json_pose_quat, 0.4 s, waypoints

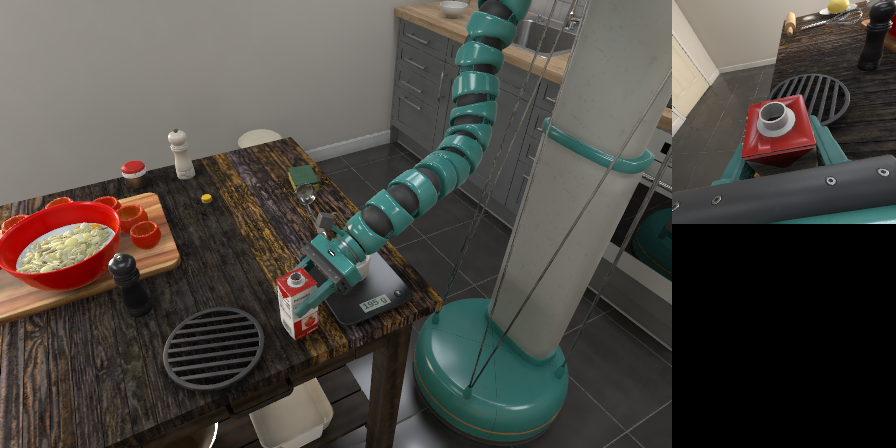R 795 105 90, 91 13 -40, 14 -99 0, 54. Camera 978 631 702, -36 -69 -62, -89 46 0
{"arm": {"position": [0.795, 0.105, 0.090], "rotation": [0.037, -0.836, -0.061, -0.544], "gripper": 0.054}}

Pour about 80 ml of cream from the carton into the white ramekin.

{"arm": {"position": [0.760, 0.060, 0.153], "rotation": [0.003, -0.836, -0.047, -0.546], "gripper": 0.052}}
